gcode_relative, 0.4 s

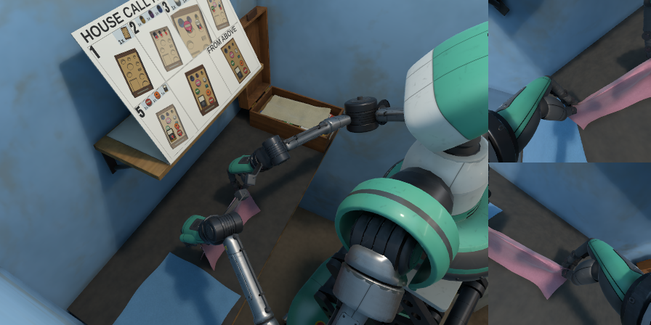R 468 167 102, -4 5 -100, 97 23 -3, 0, tips 16 36 125, 24 51 126, 7 51 125, -10 43 56, -22 42 51. L 419 358 102, -2 -6 -100, -97 -22 3, 0, tips 15 -38 126, 24 -50 126, 6 -52 126, -10 -43 56, -22 -42 51. Base. Camera 33 573 912, 47 -46 -76, -72 -69 -3

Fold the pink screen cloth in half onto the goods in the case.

T1 G91 G1 X1.1 Y0.5 Z16.1
T2 G91 G1 X1.3 Y0.2 Z15.5
